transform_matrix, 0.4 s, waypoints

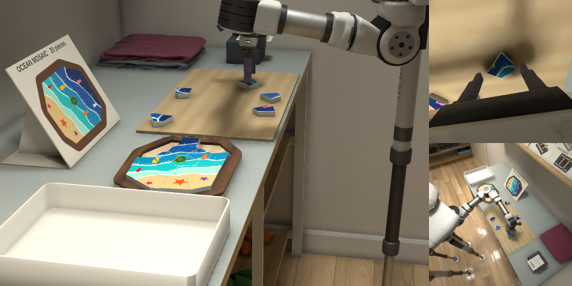R 486 -399 51, 1 0 -100, -35 -94 0, 81. Base. Camera 939 1526 626, -16 -91 -37, -98 18 -2
matrix: 0.936 -0.353 0.006 0.486 -0.353 -0.936 -0.002 -0.399 0.007 -0.001 -1.000 0.051; gripper: 0.081
base: 0.000 0.000 0.000

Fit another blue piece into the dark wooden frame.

matrix: 0.935 -0.354 -0.001 0.486 -0.354 -0.935 -0.006 -0.398 0.001 0.006 -1.000 0.034
